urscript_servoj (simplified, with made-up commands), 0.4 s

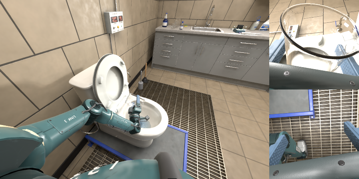R joints -67 49 21 135 -149 52 -151, 201 -368 668, 33 1 -94, -2 -100 -1, 110. L joints 58 11 -125 60 -27 -88 28, 605 148 704, 97 22 13, 3 39 -92, 89. Torso joints 303. Base. Head 15 40. Camera 111 22 1241, 74 20 -64, 26 -97 0
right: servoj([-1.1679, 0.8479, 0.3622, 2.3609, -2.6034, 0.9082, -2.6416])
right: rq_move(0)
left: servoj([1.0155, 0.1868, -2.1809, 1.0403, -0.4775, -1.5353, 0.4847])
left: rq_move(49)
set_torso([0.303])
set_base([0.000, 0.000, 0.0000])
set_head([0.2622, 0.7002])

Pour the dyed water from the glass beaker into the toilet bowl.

left: servoj([1.0013, 0.2440, -2.1037, 1.0895, -0.4698, -1.4663, 0.6499])
left: rq_move(71)
set_base([0.000, 0.000, -0.0003])
